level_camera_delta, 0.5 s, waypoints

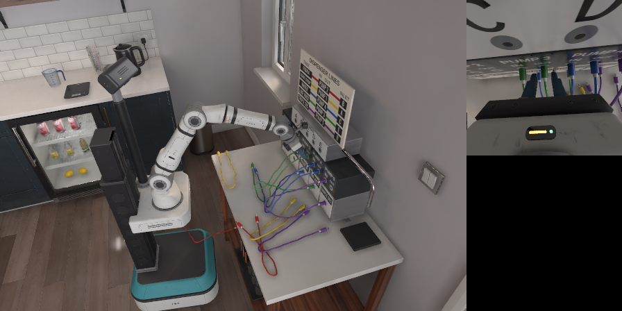R 272 1003 1242, 50 85 15, 27 1 -96, 28. Base. Camera 1997, -4 63 78, 100 6 0

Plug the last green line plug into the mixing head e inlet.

R401518547499444501500 B500500500
